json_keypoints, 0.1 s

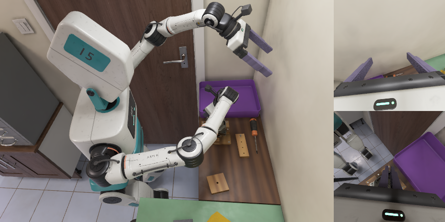R 482 108 110, -27 40 -87, 82 57 0, 8. L 687 23 467, 71 -29 -65, -38 -92 0, 128. Base. Camera 347 -581 970, -6 66 -75, 99 -8 -15
{"right": {"points": [514.5, 59.6, 214.8, 470.1, 99.8, 110.0, 493.0, 115.6, 110.0]}, "left": {"points": [602.6, 57.7, 544.9, 659.1, -45.6, 467.4, 715.5, 91.2, 467.4]}, "base": [0.0, 0.0, 0.000]}

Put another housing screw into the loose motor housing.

{"right": {"points": [516.6, 59.1, 211.8, 475.5, 101.7, 106.9, 492.0, 113.0, 107.0]}, "left": {"points": [603.1, 58.1, 544.6, 659.6, -45.3, 467.1, 716.0, 91.5, 467.0]}, "base": [-0.2, 0.0, 0.000]}
